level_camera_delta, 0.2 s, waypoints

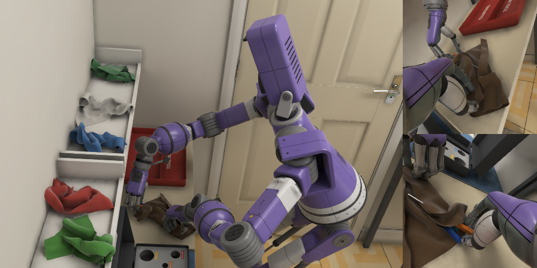R -115 1278 1267, 0 100 0, -29 0 -96, 22, tips 14 28 125, 21 65 125, 4 65 125, -13 66 121. L 37 1278 1159, 0 100 0, 79 0 -62, 22, tips 15 -28 124, 21 -66 125, 4 -64 124, -12 -66 122. Base. Camera 1305, 6 59 80, 100 -9 0

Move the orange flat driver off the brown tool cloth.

R500502500500500500501t500500500i500500500m500500500r500500500 L501507499500501500501t500500500i500500501m500499501r500500500 B500500500
